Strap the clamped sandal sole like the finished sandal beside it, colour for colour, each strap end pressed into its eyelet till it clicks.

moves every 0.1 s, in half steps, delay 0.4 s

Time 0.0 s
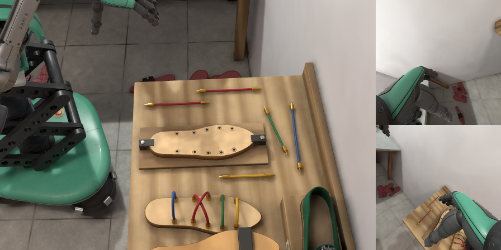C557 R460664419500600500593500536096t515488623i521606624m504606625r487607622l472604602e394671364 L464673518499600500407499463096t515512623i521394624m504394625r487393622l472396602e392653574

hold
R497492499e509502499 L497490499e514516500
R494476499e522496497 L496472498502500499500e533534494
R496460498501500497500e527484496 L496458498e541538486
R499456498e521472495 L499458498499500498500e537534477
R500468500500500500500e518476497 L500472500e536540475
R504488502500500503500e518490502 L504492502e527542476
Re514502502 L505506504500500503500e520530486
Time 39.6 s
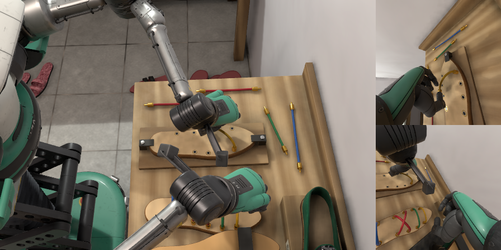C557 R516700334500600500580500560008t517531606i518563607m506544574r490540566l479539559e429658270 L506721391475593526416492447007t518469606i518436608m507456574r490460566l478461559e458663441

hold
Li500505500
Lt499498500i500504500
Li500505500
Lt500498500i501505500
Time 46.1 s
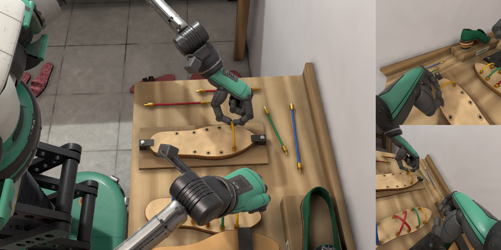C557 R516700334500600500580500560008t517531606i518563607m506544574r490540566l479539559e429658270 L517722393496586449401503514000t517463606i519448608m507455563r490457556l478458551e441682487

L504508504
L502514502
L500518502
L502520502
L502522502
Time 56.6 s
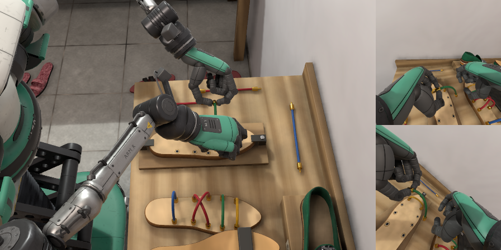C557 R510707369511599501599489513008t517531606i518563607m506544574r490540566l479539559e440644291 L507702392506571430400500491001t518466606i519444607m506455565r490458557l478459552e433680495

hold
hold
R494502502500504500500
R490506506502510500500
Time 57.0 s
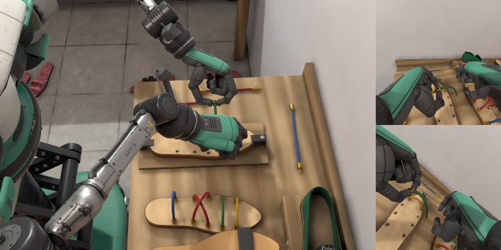C557 R510707369511599501599489513008t517531606i518563607m506544574r490540566l479539559e440644291 L507702392506571430400500491001t518466606i519444607m506455565r490458557l478459552e433680495

R484512512502516500500
R484514516502520500500
R488516518500516500500
R494516518
R498514514
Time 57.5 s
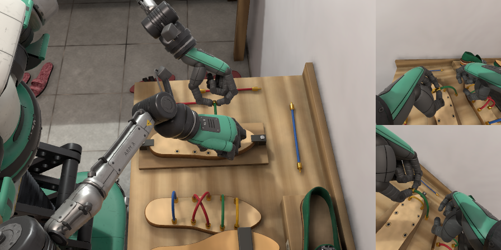C557 R509708369511599502599489508008t517531606i518563607m506544574r490540566l479539559e441644292 L507702392506571430400500491001t518466606i519444607m506455565r490458557l478459552e433680495

R500510510
hold
hold
hold
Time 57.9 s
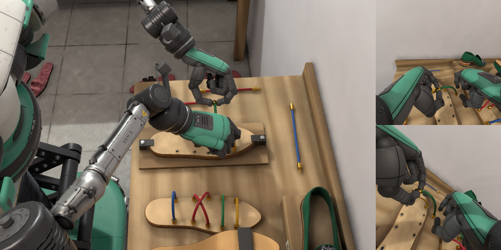C557 R507711373511599501599489500008t517531606i518563607m506544574r490540566l479539559e443643297 L507702392506571430400500491001t518466606i519444607m506455565r490458557l478459552e433680495

hold
hold
Rt500505500i500495500
hold
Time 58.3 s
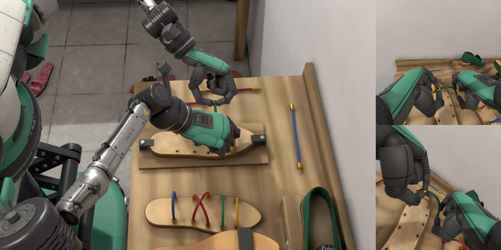C557 R507712374511599501599489500008t517531606i518563607m506544574r490540566l479539559e443644298 L507702392506571430400500491001t518466606i519444607m506455565r490458557l478459552e433680495

Ri501495500
Ri501495500
Rt500501500i501495500
Rt500501500i500495500
Rt500502500i500495500
Rt500503500i500495500
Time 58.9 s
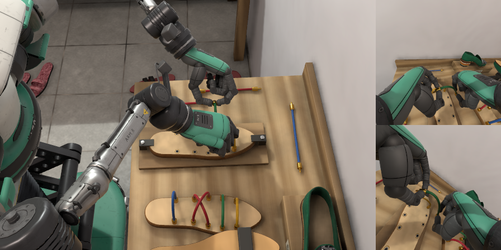C557 R507712374511599501599489500001t517536607i518558608m506544574r490540566l479539559e443644298 L507702392506571430400500491001t518466606i519444607m506455565r490458557l478459552e433680495

Rt500504499i501495498
Rt500503499i501497498
Rt500504497i501496497r500500499
Rt501507496i501493496m500500497r500500497l500500498
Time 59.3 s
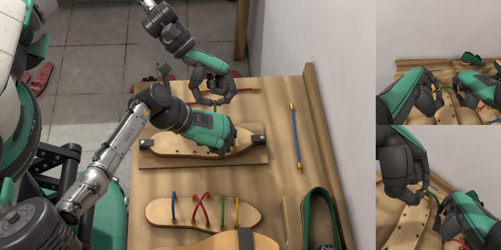C557 R507712374511599501599489500000t517536607i519553609m507544574r490540566l479539559e443644298 L507702392506571430400500491001t518466606i519444607m506455565r490458557l478459552e433680495

Rt501509495i502491495
Rm500500497r500500497l501500497
Rm500500497r500500497
Ri496493496m500500497r500500497l501501498
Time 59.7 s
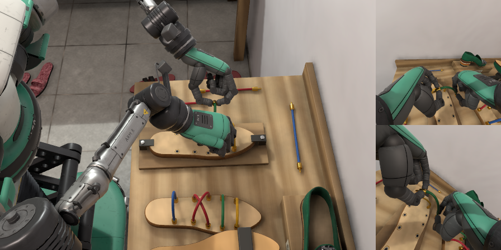C557 R507712374511599501599489500000t518537607i519553608m507544573r490540565l479539559e443644298 L507702392506571430400500491001t518466606i519444607m506455565r490458557l478459552e433680495

Ri495494496m500500497r500500497l500500498
Rm500500497r500500497l500500498
Ri501492495m500500497l500500498
Rm500500497r500501497l500501498
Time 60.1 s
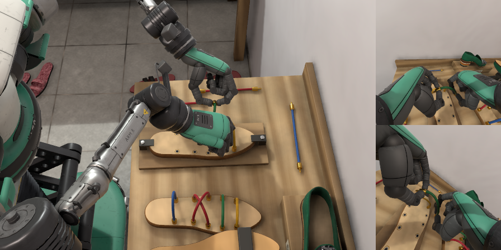C557 R507712374511599501599489500000t519537607i525551608m507544570r490540562l479540556e443644298 L507702392506571430400500491001t518466606i519444607m506455565r490458557l478459552e433680495

Rm500500497l500501498 Lt500498499i500502499
Lt500499500i500501500
Rm500501498r500501499l500501499 Lt500501500i500499500
Lt500502500i500498500
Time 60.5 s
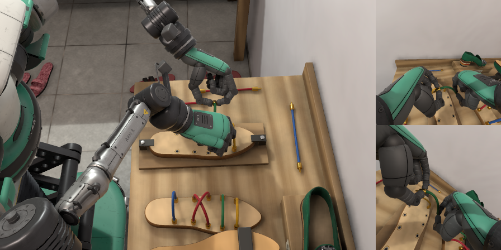C557 R507712374511599501599489500000t518537607i523552609m507544565r490540559l478540553e443644298 L507702392506571430400500491001t518466606i519444607m506455565r490458557l478459552e433680495

Rr500501499 Lt500503500
Rr500501499 Lt500503500i499497499
Lt500503500i499496500m500500501r500500501l500500501
Rr499501499 Lt500501500i499496500m500501505r500501504l500500503
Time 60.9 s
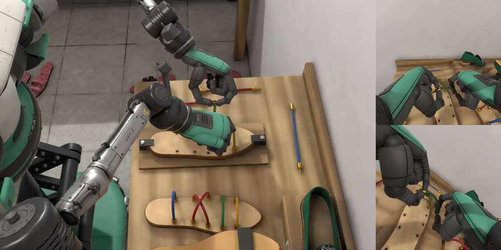C557 R507712374511599501599489500000t518537607i524552608m507545563r490541557l478541551e443644298 L507702392506571430400500491002t518467607i518443608m506455565r490458557l478459552e433680495

Lt500499500m500501507l500500503
Lm500501507l501502505
R500500500r500501500 L498496500r500500502l500501502
R502502500502498502500 L498490504r500500502l500500502
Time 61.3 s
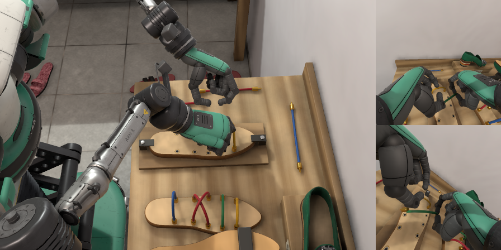C557 R507712374511599501599489500000t518537607i524552608m507545562r490542556l478542551e443644298 L507702392506571430400500491008t518470606i518439607m506456565r490458558l478459553e433680495

R504504500504492502500 L498482510m500499502r500500502l500500502
R506508502506484504500e498510484 L500474516502502498500r500500502
R508514504508478504500e498516478 L498474524508506496500r500500502
R512518502512474506500e500524474 L496482532518514494500r500500502l501501501
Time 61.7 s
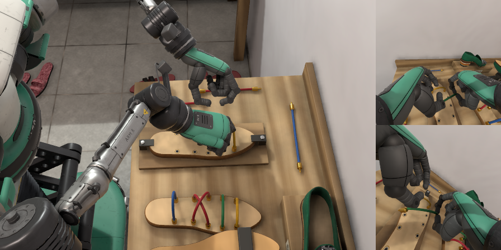C557 R507712374510599501599490500000t518537607i524552608m507545562r490543556l478542551e444644297 L507701392506571430400500491007t518469606i518437608m506457573r490459562l478460557e433680495

R512520502514476506500 L496494538528524494500
R510518502514482504500 L496506542538530490500r500501501
R508518502514490502500 L496514544544534488500r500501501
R506514500514496502500 L494516546546536488500
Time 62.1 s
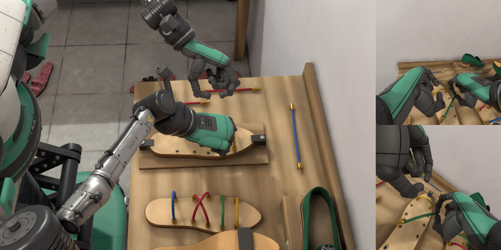C557 R509715375507599508599492513000t518537607i524552608m507545562r490543556l478542551e443647293 L506697397505575434400502496007t518469606i518437608m506456574r490459565l478460559e430678496

R504512500512498502500 L492516546544536488500
R502508500510500500500 L492518546544536488500e496486500
R502506500506500500500 L492518544544536488500
R500500500 L492516542544534488500
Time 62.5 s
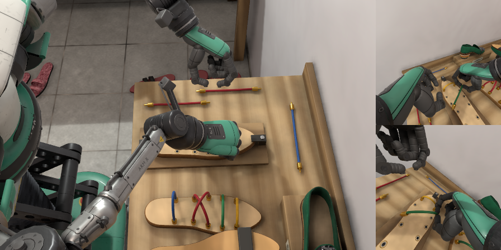C557 R510718375504599516597493521000t518537607i524552608m507545562r490543556l478542551e444652289 L505699405498588453402507516007t518469606i518437608m506456574r490460566l479461560e429677497

L492518536538530490500
L494512526528522494500
L496506516516512496500
hold
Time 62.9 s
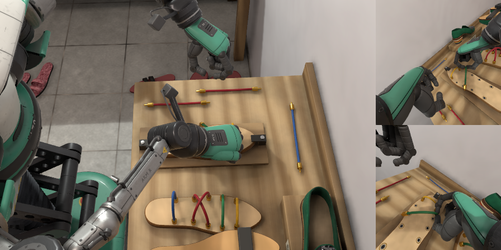C557 R511720375503597522597492521000t518537607i524552608m507545562r490543556l478542551e444654288 L503703416497598482409505542007t518469606i518437608m506456574r490460566l479461560e428675497

L500500502502502500500
hold
L500500498500500500500
hold
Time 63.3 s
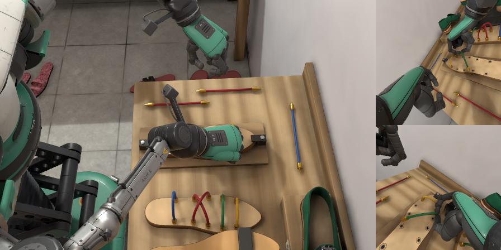C557 R511720375503597522597492521000t518537607i524552608m507545562r490543556l478542551e444654288 L503706421500600500416500554007t518469606i518437608m506456574r490460566l479461560e428674498

hold
hold
hold
hold
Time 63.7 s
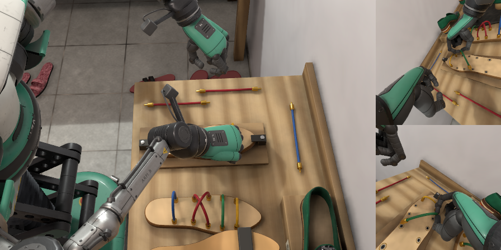C557 R511720375503597522597492521000t518537607i524552608m507545562r490543556l478542551e444654288 L503706421500600500416500555007t518469606i518437608m506456574r490460566l479461560e428674497

hold
hold
R500498502500502510500
R500498504498502520500
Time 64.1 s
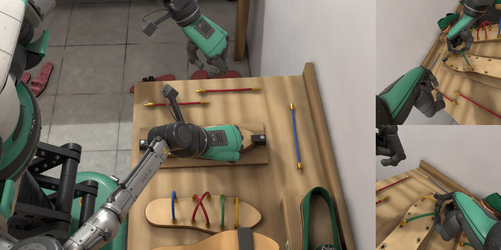C557 R511720375503597522597492521000t518537607i524552608m507545562r490543556l478542551e444654288 L503706421500600500416500555007t518469606i518437608m506456574r490460566l479461560e428674497

R502498506498504528500
R500498508498504532500
R500496506498504532500
R500496506498502528500
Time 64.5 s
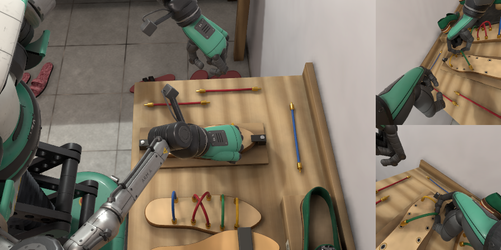C557 R511720376499598522598496520000t518537607i524552608m507545562r490543556l478542551e445653289 L503706421500600500416500555007t518469606i518437608m506456574r490460566l479461560e428674497

R500498502500502516500
hold
hold
hold
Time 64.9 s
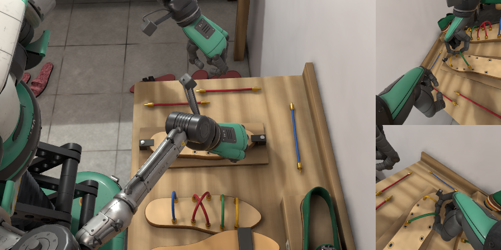C557 R510719377477595521597519517000t518537607i524552608m507545562r490543556l478542551e448655294 L503706421500600500416500555007t518469606i518437608m506456574r490460566l479461560e428674497

hold
hold
hold
hold
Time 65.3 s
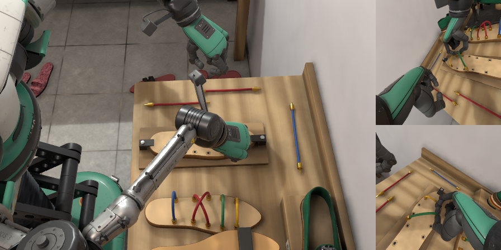C557 R510719377475595521596521517000t518537607i524552608m507545562r490543556l478542551e448655294 L503706421500600500416500555007t518469606i518437608m506456574r490460566l479461560e428674497

R502502500
R502504500
R502506500
R500506500
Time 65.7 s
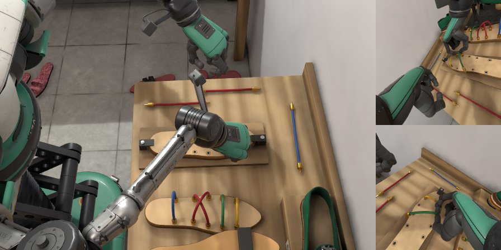C557 R510719377475595521596521517000t518537607i524552608m507545562r490543556l478542551e448655294 L503706421500600500416500555007t518469606i518437608m506456574r490460566l479461560e428674497

R500506500
R500506500
R500506498
R500508498502500502500
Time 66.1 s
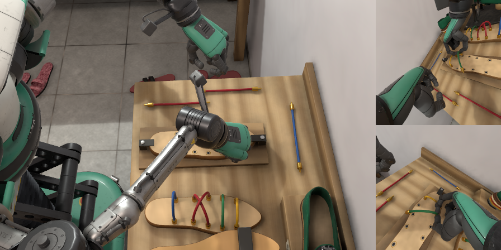C557 R511720377475595521596521517000t518537607i524552608m507545562r490543556l478542551e449656294 L503706421500600500416500555007t518469606i518437608m506456574r490460566l479461560e428674497

R500506494518500502500
R500504490532500504500e486530456
R500504490526500502500
R500502494512500502500
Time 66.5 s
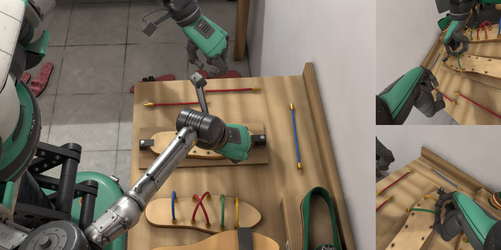C557 R511722377475594521596521517000t518537607i524552608m507545562r490543556l478542551e449657294 L503706421500600500416500555007t518469606i518437608m506456574r490460566l479461560e428674497

hold
hold
hold
hold
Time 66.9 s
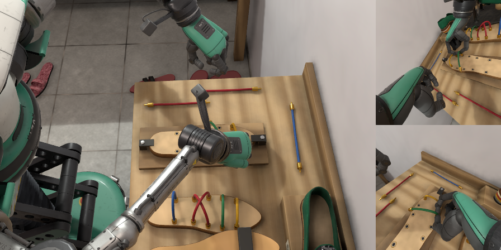C557 R511722376474590535596520520000t518537607i524552608m507545562r490543556l478542551e447661288 L503706421500600500416500555007t518469606i518437608m506456574r490460566l479461560e428675497

hold
hold
R500502500
hold
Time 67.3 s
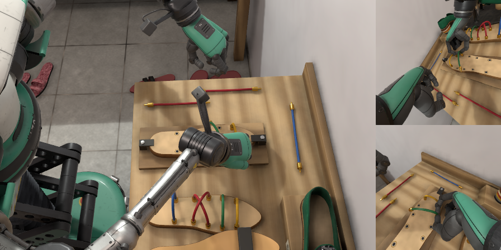C557 R511722376474590536596520520000t518537607i524552608m507545562r490543556l478542551e447661288 L503706421500600500416500555007t518469606i518437608m506456574r490460566l479461560e428675497

R500506498
R500510500
R500514500
R500516500t500507497i496494497
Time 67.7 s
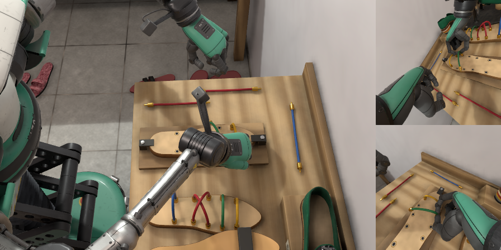C557 R511722376474590536596520520000t518537607i524552608m507545562r490543556l478542551e447661288 L503706421500600500416500555007t518469606i518437608m506456574r490460566l479461560e428675497

R500518498t500505498i496496498m500499502r500499501l501500501
R498520498m500499503r500499502l501499502
R500524496m500499504r500499503 L502500500
R500528496t501507498i501495498m500500502
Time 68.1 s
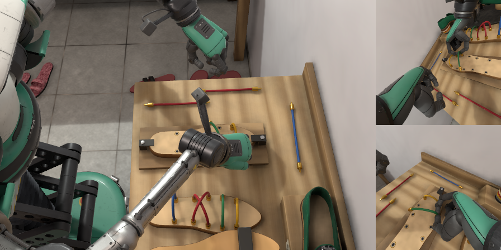C557 R511723376474590536596519520000t518537606i523552608m507545562r490543556l478542551e447661288 L502706421500600500416500555007t518469606i518437608m506456574r490460566l479461560e428675497

R500530496i501495498r500500501
R498532498t501508498i501495498m500500499r500500499l500500499
Rt501509498i501494498m500500498r500501498
Ri500494498m500501498
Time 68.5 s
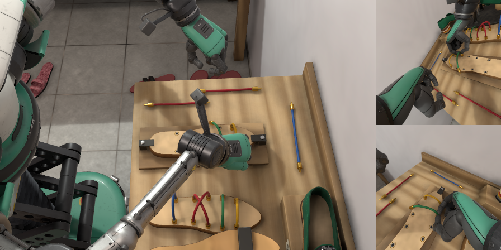C557 R511724376475590536596519520000t517536606i520551607m507544566r490542559l479541553e447662287 L502705421500600500416500555007t518469606i518437608m506456574r490460566l479461560e428675497

R498528502m500501498r500501498l500501499
Rl500501499
Rt500507499i500496499
Ri500497499m500499502r500499501l501499501
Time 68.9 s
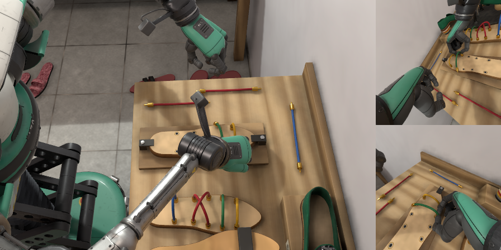C557 R511725375475590536596518520000t518535605i522550606m507544565r490542558l478541552e447662287 L502705421500600500416500555007t518469606i518437608m506456574r490460566l479461560e428675497

Rm500499503r500499502l501499502
Rr500499503
hold
hold
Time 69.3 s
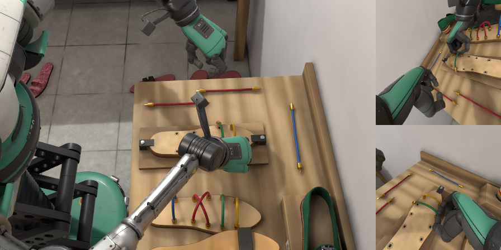C557 R511725375475590536596518520000t518535605i519550606m507545564r490543556l478541552e447662287 L502705421500600500416500555007t518469606i518437608m506456574r490460566l479461560e428675497

hold
hold
hold
Rm500500502r500500501l500500501
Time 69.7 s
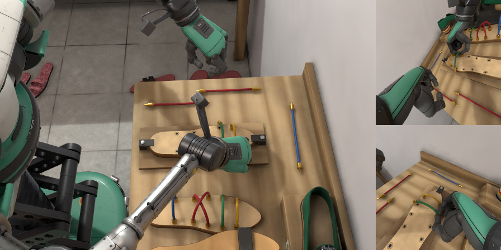C557 R511725375475590536596518520000t518535605i519550606m507544566r490542559l479541553e447662287 L502705421500600500416500555007t518469606i518437608m506456574r490460566l479461560e428675497

R498522500t500506499i500498500
R498512500t500503500i500502501m500500502r500500502l500500502
R498502500t500499500i499508501m500500505r500498503
R498498502t499496501i498512502m499500505r500498504l501498504
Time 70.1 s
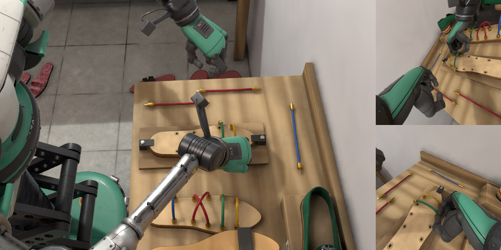C557 R511725375475590536596518520000t518535605i519550606m507544566r490542559l479541553e447662287 L502705421500600500416500555007t518469606i518437608m506456574r490460566l479461560e428675497

R500496502t499495501i498512502m499500505r500499505 L502500498500498500500
R502494502i498512503r500500502 L502504496502494498500
R502496502i498510502r500500502l500500502 L502508490506486496500
R500494498i499503500 L504512478510474492500
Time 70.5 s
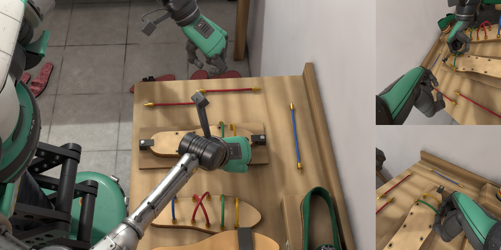C557 R511725375474590536596520520000t518535606i519553606m507544571r490540562l478541556e447662287 L502706421500600500416500555007t518469606i518437608m506456574r490460566l479461560e428675497

R500490490i500502500 L506514468512464488500
R502482480i500499500 L508516460516458486500e546474458
R504478474500498498500i500498500e486494484 L508518460518454486500
R502476470496494496500t500501500e486490486 L508518458518452484500
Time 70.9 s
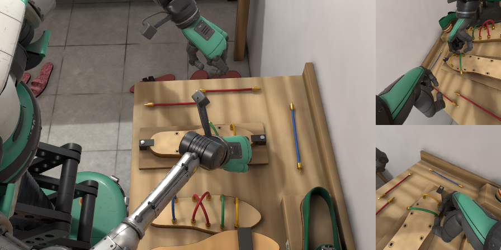C557 R511724375474590536596520520009t517531606i517565608m506544574r490540566l479539559e447662287 L503706420502600502413500549007t518469606i518437608m506456574r490460566l479461560e430674496

R500472468492488492500i500498500e482486484 L508518458516452484500
R498468460486478484500 L510518458516452484500
R496466452480470478500 L510520460516454484500
R496462448478464474500 L510522460516456484500
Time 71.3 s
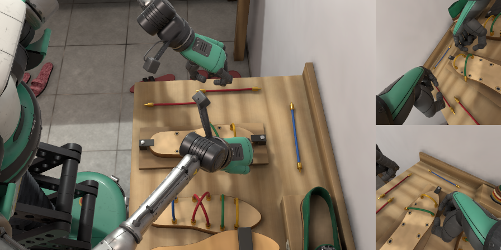C557 R512720371474590535596519521009t517530607i517565608m506544574r490540567l479539560e445661284 L505710413508598515402505521007t518469606i518437608m506456574r490460566l479461560e441669486

R496460446476462472500 L508524464514460488500
R496462446476462472500 L508528472510472492500
R496464452478464474500 L506528480506482494500
R496476464484474482500 L504526490
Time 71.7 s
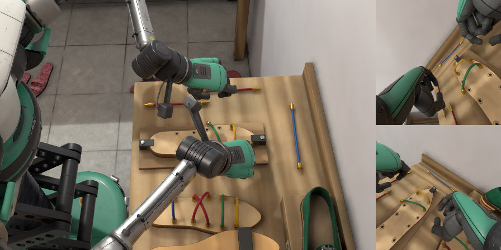C557 R512714362481596522593511534007t517531607i518564608m506544574r490540567l479539560e440659279 L507713405512595530402516490007t518469606i518437608m506456574r490460566l479461560e452667468

R496482478490484488500 L502518496
R498492488494492494500
L500502500
hold
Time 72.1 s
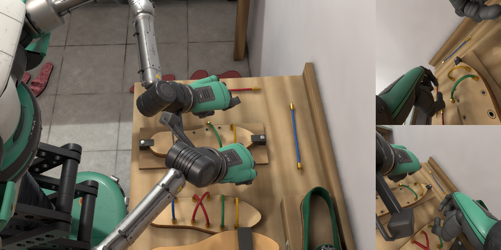C557 R511707351496600504583501556007t517531607i518564608m506544574r490540567l479539560e435660274 L509718400511592538406523473007t518469606i518437608m506456574r490460566l479461560e457669457

hold
hold
hold
hold
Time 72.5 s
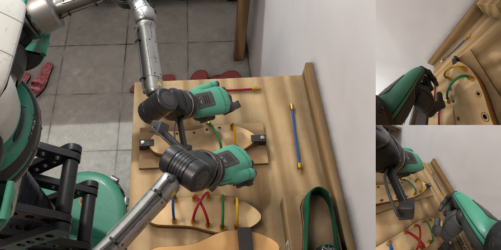C557 R511705349500600500580500560007t517531607i518564608m506544574r490540567l479539560e434660273 L509720400511592538406523473007t518469606i518437608m506456574r490460566l479461560e457669457

L496498500500500504500
L490498500498498508500
L480498498494498514500
L474498498492496518500e496488506
Re498492502 L476496498494496516500e494478504
L484496498496498512500e494476502
L490498498
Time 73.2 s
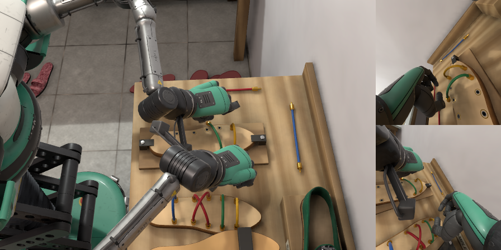C557 R511705349500600500580500560007t517531607i518564608m506544574r490540567l479539560e434660273 L507720400506593536405517472007t518469606i518437608m506456574r490460566l479461560e457670457

hold
hold
hold
hold
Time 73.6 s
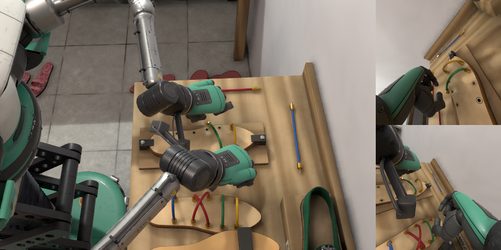C557 R511705349500600500580500560007t517531607i518564608m506544574r490540567l479539560e433659273 L503720399498594533405508471007t518469606i518437608m506456574r490460566l479461560e456666457

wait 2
L500504498
L502510494
L502516490
L504518486
L502516488498500500500
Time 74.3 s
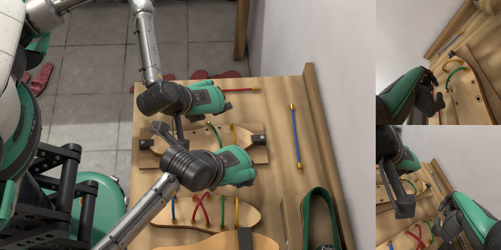C557 R511705349500600500580500560007t517531607i518564608m506544574r490540567l479539560e433659273 L503719399498594533405508471007t518469606i518437608m506456574r490460566l479461560e456666457

L502512490
hold
L500502498
hold
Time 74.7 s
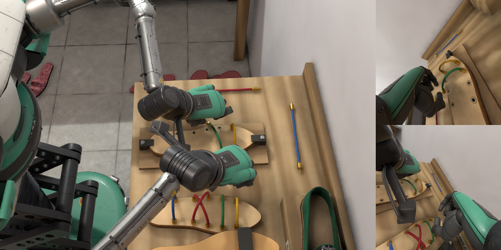C557 R511705349500600500580500560007t517531607i518564608m506544574r490540567l479539560e433659273 L504723397498594533405508471007t518469606i518437608m506456574r490460566l479461560e457668455

hold
Lt500495500i501505500
hold
Li501505500
Li500505500
